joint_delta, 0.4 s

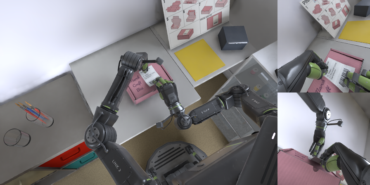R joints 40 24 -87 113 -59 -91 93, 482 -35 92, 89 -1 -45, 45 -9 89, 0, tips 15 40 124, 24 50 125, 6 53 124, -10 43 56, -22 42 51. L joints 73 15 -68 76 66 -71 24, 565 -23 98, -18 -7 -98, -82 57 11, 0, tips 14 -39 124, 21 -48 125, 4 -50 125, -12 -51 122, -28 -53 109. Torso joints 388. Base. Camera 176 209 903, 34 -17 -92, -49 -87 -2

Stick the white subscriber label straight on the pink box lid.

R498501503503507501500501t502508497i499494498m500496498r500500500l501500500 L485490492496483515507500t500496499i500498500m500500500r500500500l500500500 B500500500
